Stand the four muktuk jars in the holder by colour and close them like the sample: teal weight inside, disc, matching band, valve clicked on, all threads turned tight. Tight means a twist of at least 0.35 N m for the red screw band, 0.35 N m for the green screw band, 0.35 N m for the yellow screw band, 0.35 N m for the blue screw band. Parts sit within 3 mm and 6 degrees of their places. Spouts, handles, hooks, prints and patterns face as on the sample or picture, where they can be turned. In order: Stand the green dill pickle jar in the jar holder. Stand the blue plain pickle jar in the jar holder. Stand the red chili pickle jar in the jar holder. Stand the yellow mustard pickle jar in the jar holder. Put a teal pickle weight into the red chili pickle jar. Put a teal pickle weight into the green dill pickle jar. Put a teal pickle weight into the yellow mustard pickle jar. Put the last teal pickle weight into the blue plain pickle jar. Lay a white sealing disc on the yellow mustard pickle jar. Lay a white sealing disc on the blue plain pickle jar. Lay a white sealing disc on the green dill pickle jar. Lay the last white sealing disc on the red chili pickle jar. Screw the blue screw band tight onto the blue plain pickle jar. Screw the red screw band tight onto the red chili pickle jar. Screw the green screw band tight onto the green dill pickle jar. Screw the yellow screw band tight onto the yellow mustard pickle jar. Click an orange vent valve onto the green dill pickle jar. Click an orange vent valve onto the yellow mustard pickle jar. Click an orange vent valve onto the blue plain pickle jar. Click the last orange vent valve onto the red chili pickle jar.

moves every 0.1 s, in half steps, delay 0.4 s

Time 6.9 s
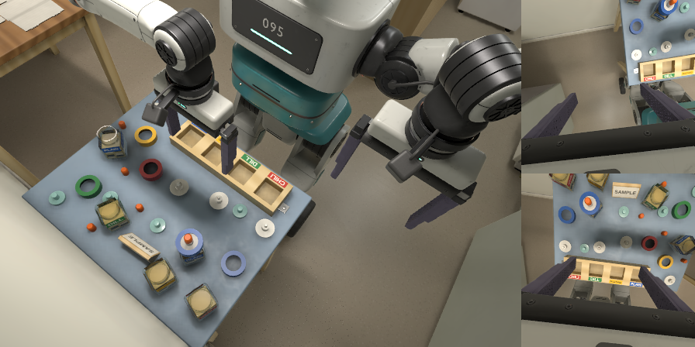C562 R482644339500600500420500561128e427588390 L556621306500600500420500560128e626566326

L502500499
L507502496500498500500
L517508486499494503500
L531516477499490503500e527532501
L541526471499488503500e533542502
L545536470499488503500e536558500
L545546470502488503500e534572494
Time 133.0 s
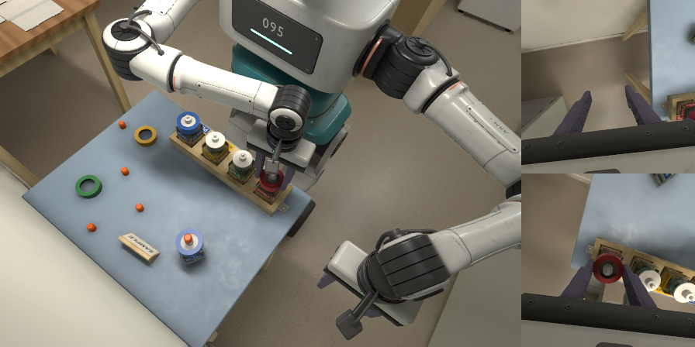C562 R521678340500600500410500544056e452610369 L550660272500600500420500560069e618606302

R500504500500604500500
R500502500500606500500
R500502500500604500500
R500502500500604500500
R500502500500604500500
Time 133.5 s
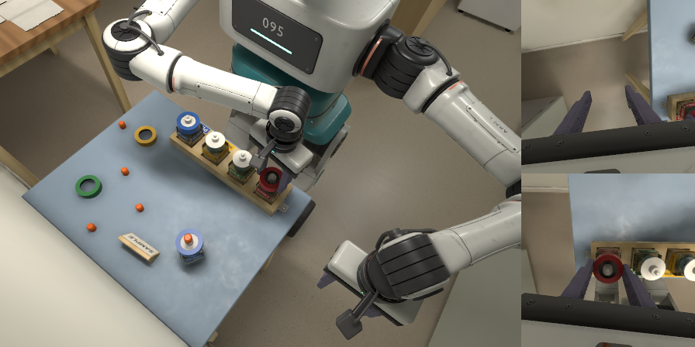C562 R521678340500600500435500576056e452611369 L550659273500600500420500560069e618606302

R500502500500604500500e500506500
R500502500500604500500
R500502500500604500500
R501502502500604500500
R501502502500604500500
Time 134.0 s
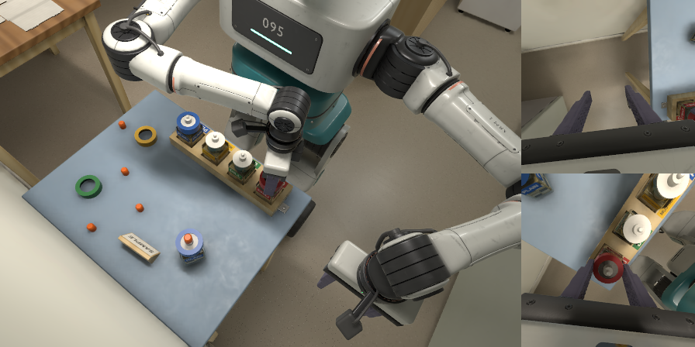C562 R521678340500600500529500596056e452611369 L550660273500600500420500560069e618606302

R501502502500602500500
R501502502500602500500e498510501
R501502502502604499500
R501502502502604499500
R501500502500604500500
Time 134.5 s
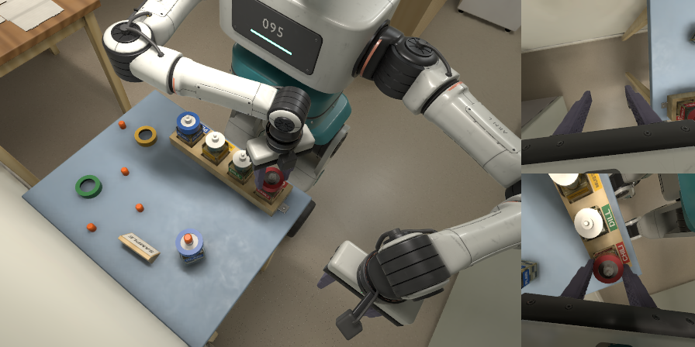C562 R521678340500600500596500529056e452611369 L550659272500600500420500560069e618606302

R501500502500604500500
R501500502502604499500
R500500500502604499500
R501500502502604499500
R501500502500596500500
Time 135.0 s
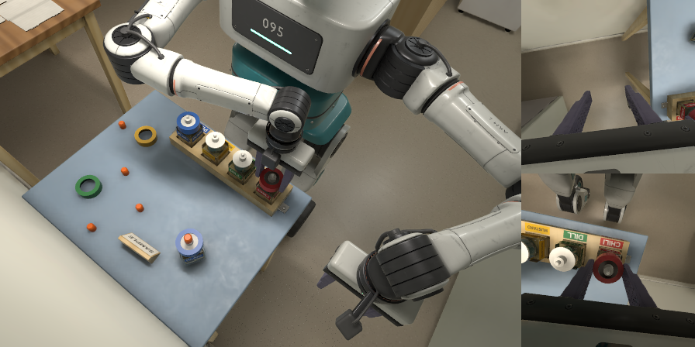C562 R521678340500600499577500436056e452613369 L550660272500600500420500560069e618606302

R501500502500560500500e498508501
hold
hold
R500500500502500499500
hold
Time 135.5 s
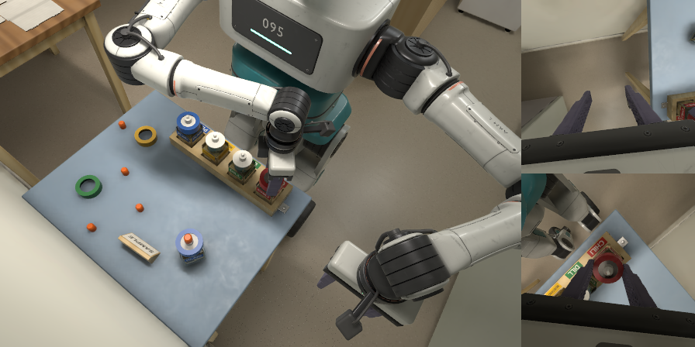C562 R521678340500600500496500400056e452613369 L550660272500600500420500560069e618606302

hold
R501500502500500500511
hold
hold
hold
hold
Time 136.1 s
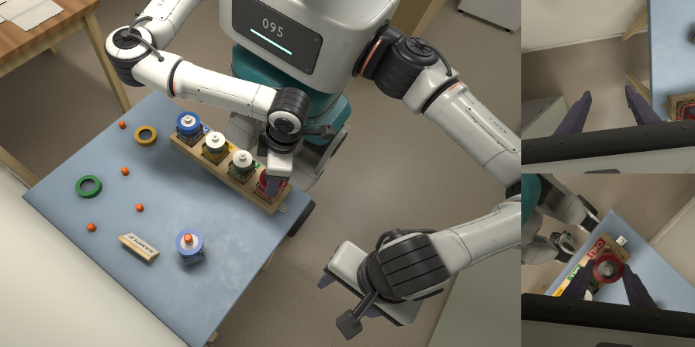C562 R521678340500600500492500400056e452614369 L550659272500600500420500560069e618606302

hold
R499500498500492500500
R499500498500454500500
R500500500500414500500
R500500500500396500500
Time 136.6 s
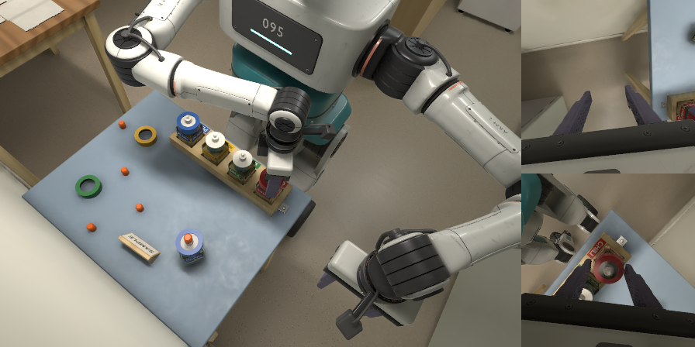C562 R521678340500600500492500400067e452614369 L550659273500600500420500560069e618606302

R500500500500392500500
R500500500500392500500
R500500500500392500500
R500500500500392500500
R500500500500392500500
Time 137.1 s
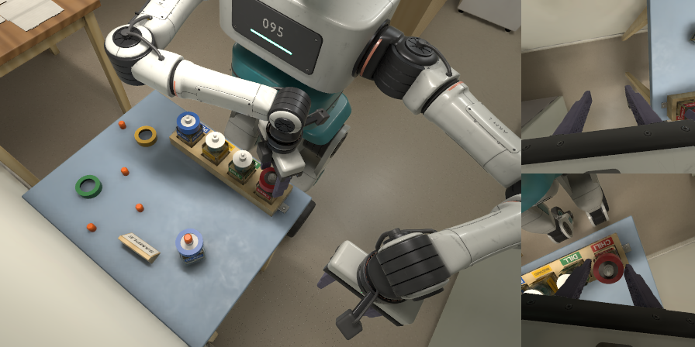C562 R521678340500600500545500411067e452613369 L550659272500600500420500560069e618606302

R500500500500392500500
R500500500500392500500
R500500500502390499500
R500500500502390499500
R499500498500392500500
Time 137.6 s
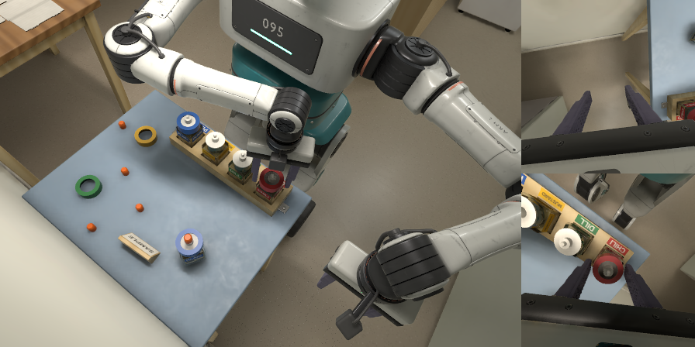C562 R521678340500600500600500493067e452612369 L550660272500600500420500560069e618606302

R499500498499392498500
R500500500500392500500
R500500500500392500500
R500500500500392500500
R500500500500392500500
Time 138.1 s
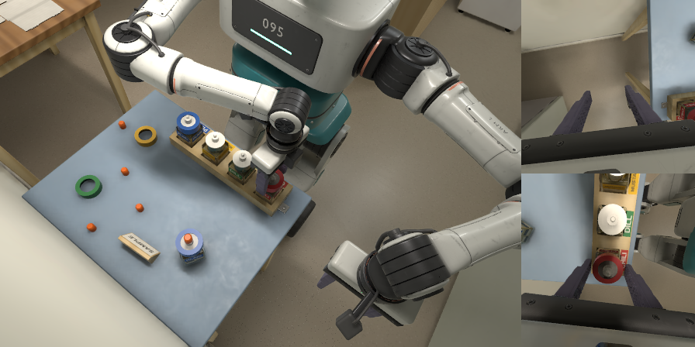C562 R521678340500600500557500582067e452611369 L550660272500600500420500560069e618606302

R500500500500392500500
R500500500500392500500
R500500500500392500500
R500500500500392500500
R500500500500392500500
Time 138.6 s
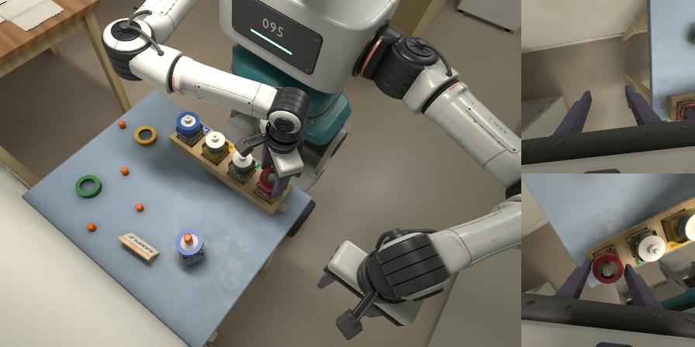C562 R521678340500600500459500591067e452610369 L550659272500600500420500560069e618606302

R500500500500392500500
R500500500500392500500
R500500500500390500500e500504500
R500500500500390500500
R500500500500400500500
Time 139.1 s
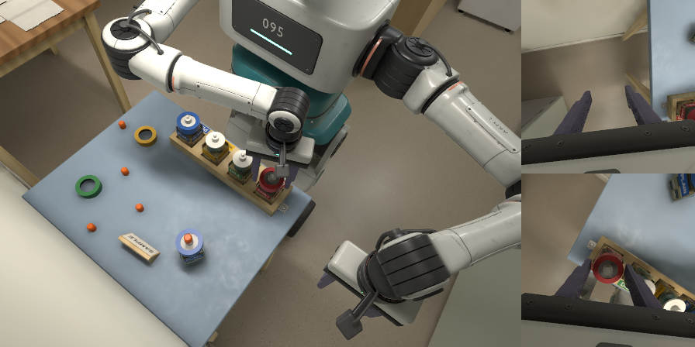C562 R521678340500600500401500511067e451610369 L550660272500600500420500560069e618606302

R500498500500438500500
hold
hold
R500500500500500500479
hold
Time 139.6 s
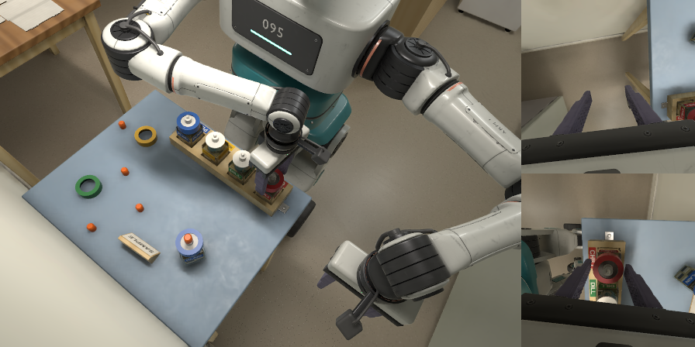C562 R521678340500600500438500422067e451610369 L550659272500600500420500560069e618606302

hold
hold
hold
hold
hold
hold
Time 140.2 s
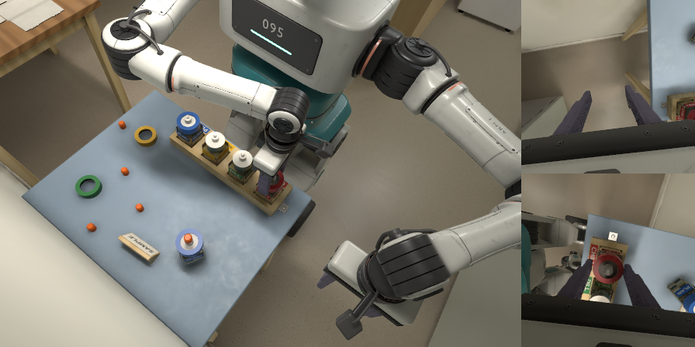C562 R521678340501600500446500416057e451610369 L550659272500600500420500560069e618606302

R500502500500546500500
R500502500500592500500
R500502500501606502500
R500502500501608502500
R501502502500608500500e500508500 Le500498500
R499502503500608500500
R500502500500608500500
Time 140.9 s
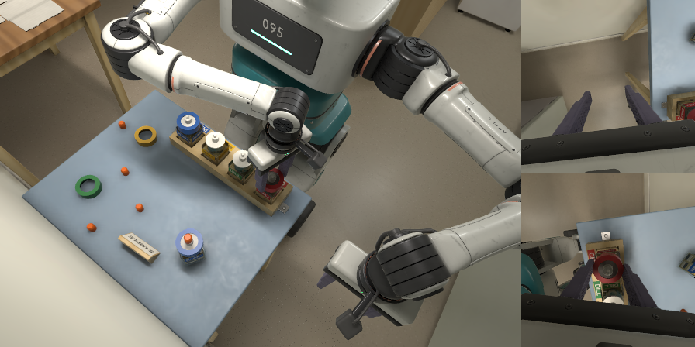C562 R521678340501600500415500447057e451610369 L550659273500600500420500560069e618606302

R500502500501608502500
R500502500500608500500
R499502503500608500500
R501502502502608499500
R501502502502608499500
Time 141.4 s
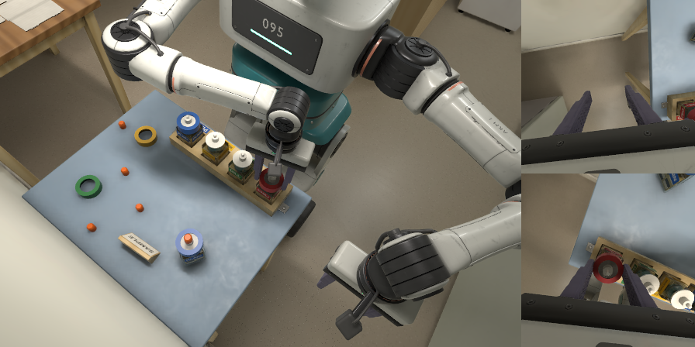C562 R521678340500600500411500545057e451611369 L550660273500600500420500560069e618606302

R501502502502608499500e498512501
R501502502502608499500
R501502502502608499500
R501502502502608499500
R501502502502608499500
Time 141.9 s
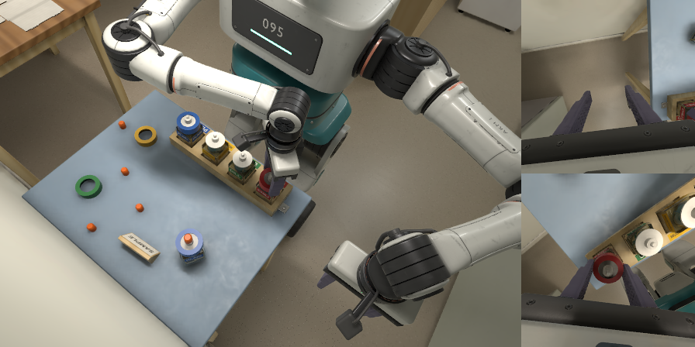C562 R521679340500600499493501600057e451611369 L550659272500600500420500560069e618606302

R501502502500608500500
R501502502500608500500
R500502500499608498500
R500502500501608497500
R500502500500608500500
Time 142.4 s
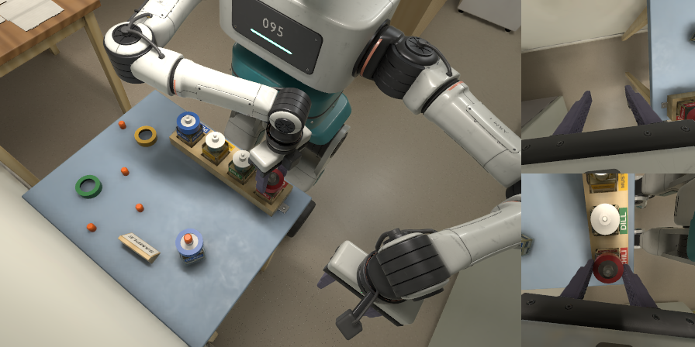C562 R521679340499600500582501558057e452612369 L550660272500600500420500560069e618606302

R501502502500608500500
R500502500500604500500e497514502
R500502500500580500500
R500502500500554500500
R500502500500534500500
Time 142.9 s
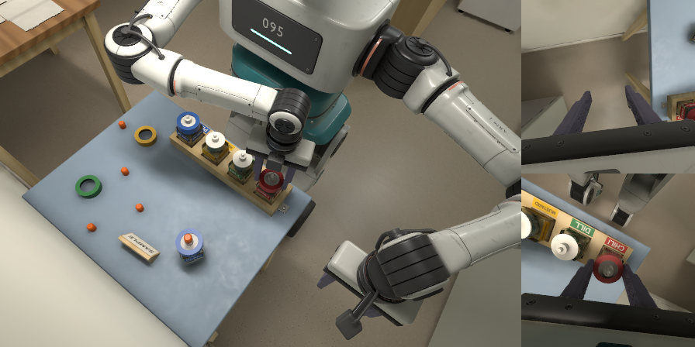C562 R521679340499600500592501460057e452613369 L550660272500600500420500560069e618606302

R500502500500522500500
R500502500500518500500
R500502500500518500500
R499502503500520500500
R499502503500520500500
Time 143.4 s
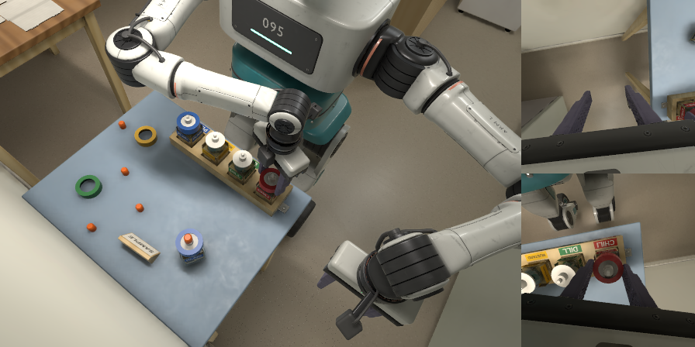C562 R521679340500600500555500417057e452615369 L550660272500600500420500560069e618606302

R499502503500516500500
R500500500500496500500
hold
hold
hold
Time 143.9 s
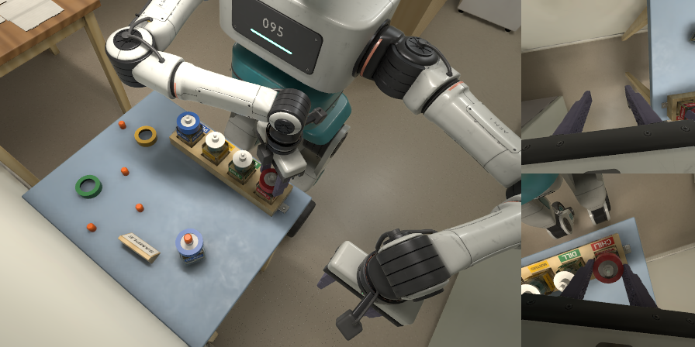C562 R521679340500600500543500409057e452615369 L550660272500600500420500560069e618606302

hold
R500500500500498500511
hold
hold
hold
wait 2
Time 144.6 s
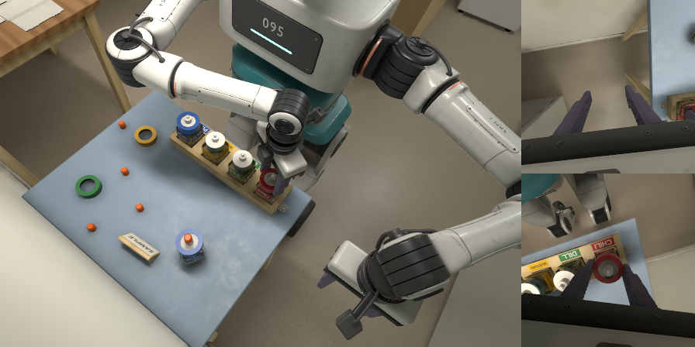C562 R521679340500600500545500411057e452615369 L550659272500600500420500560069e618606302

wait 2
R500500500500454500500
R500500500500408500500
R500500500500394500500
R500496500500400500500
R496474501500436500500
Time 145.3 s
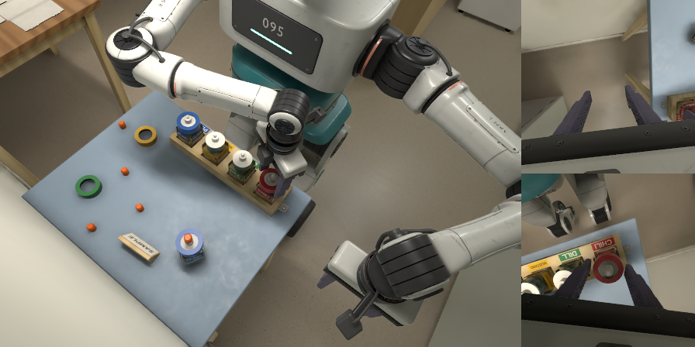C562 R521679340500600500545500411068e452615369 L550659272500600500420500560069e618606302

R487452499500472500508
R462442501500480500500
R436448501500472500500
R416472500500466500500
R407498501502464499500
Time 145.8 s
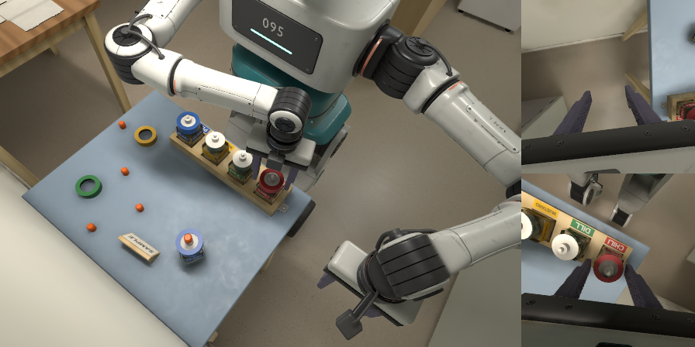C562 R521677340500600500596500472068e452612369 L550660272500600500420500560069e618606302

R405510501502464499500
R403514502500464500500
R403516502501464502500
R403516502501464502500
R402516500500464500500
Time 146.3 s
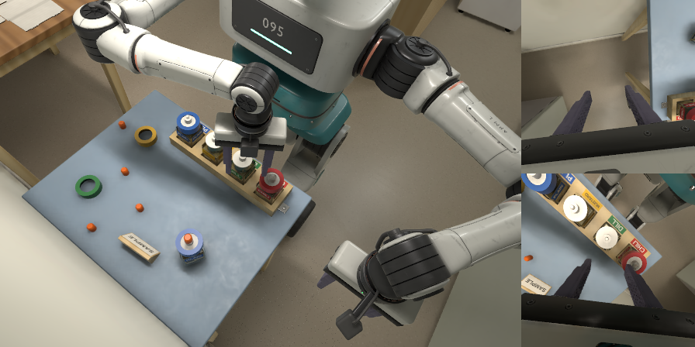C562 R503667340500600500600500499070e437608377 L550660272500600500420500560069e618606302

R402516500500462500500
R403516502501462502500
R405514501499464503500
R405514501498464501500
R402514500500464500500
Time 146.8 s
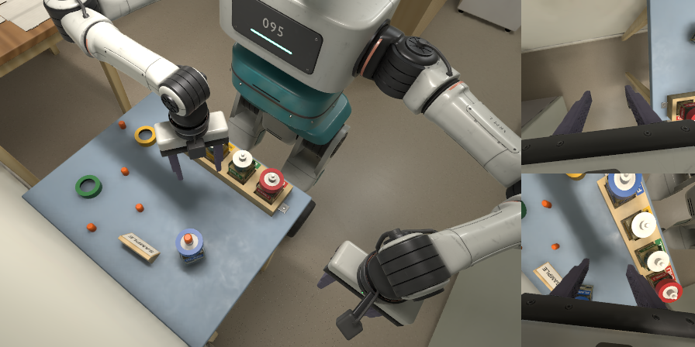C562 R476671341501600500594499533076e421611392 L550660272500600500420500560069e618606302

R402516500500464500500
R403516502500464500500
R403516502501462502500
R403516502499462503500
R405518501498464501500
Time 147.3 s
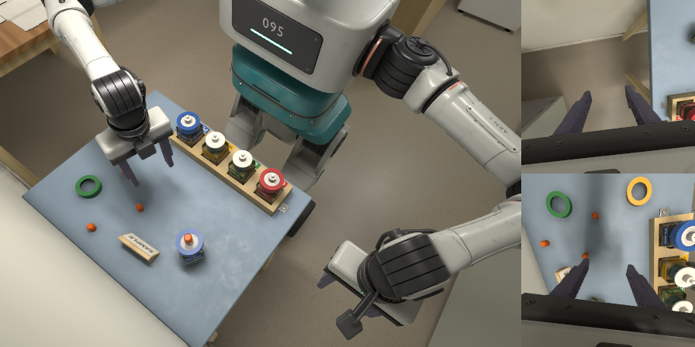C562 R449675341501600500577500563076e412613406 L550659273500600500420500560069e618606302

R406522499498464501500
R416540500501464502500
R433554501501464502500
R461554499498462501500
R483544499498464501500
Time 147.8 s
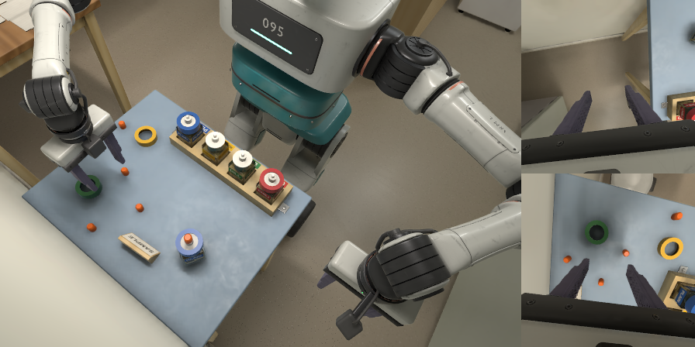C562 R422680341501600500551500586076e408614415 L550659272500600500420500560069e618606302

R496526501498480501500
R502508499500494500500
hold
hold
R500516500
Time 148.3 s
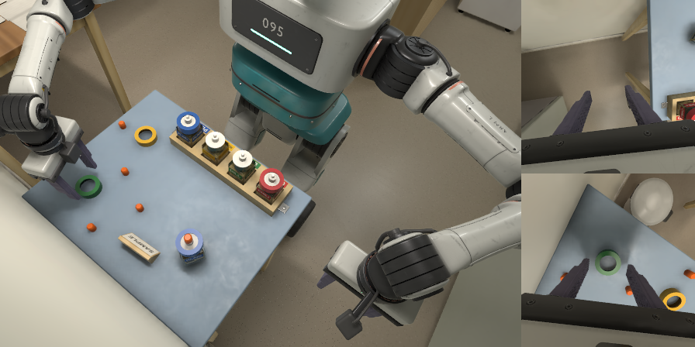C562 R407692341501600500519500598076e408619416 L550659273500600500420500560069e618606302

R503532501
R503534501
R500526500499500503500
R500516500
R500504500500500500500
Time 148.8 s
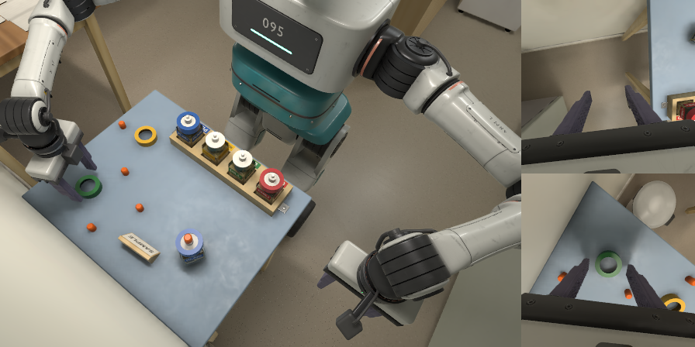C562 R407694341501600500516500599076e408620416 L550659273500600500420500560069e618606302

R500500500
R500500500500500500473
hold
hold
hold
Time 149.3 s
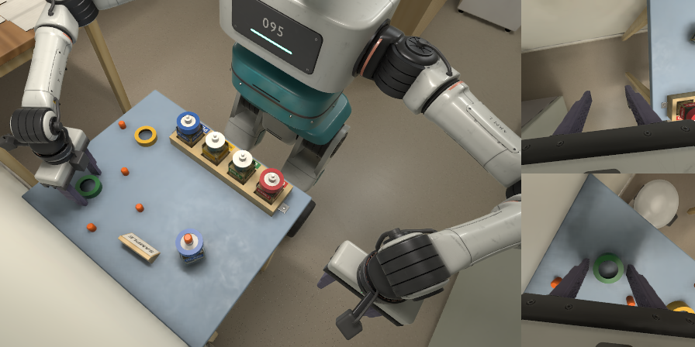C562 R407700341500600500516500599076e409623416 L550659272500600500420500560069e618606302

hold
hold
hold
hold
R518480502500490500500
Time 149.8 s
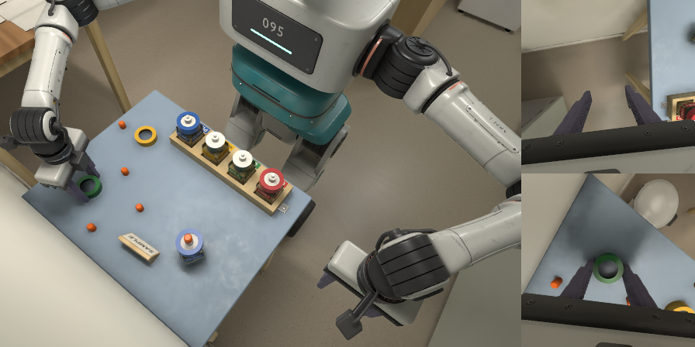C562 R407700341500600500516500599057e409623416 L550660272500600500420500560069e618606302

R539462505500480500500
R565454508500474500500
R583454510502472499500
R593456511502470499500
R597458513501470497500
R597458513501470497500
R596458511500470500500
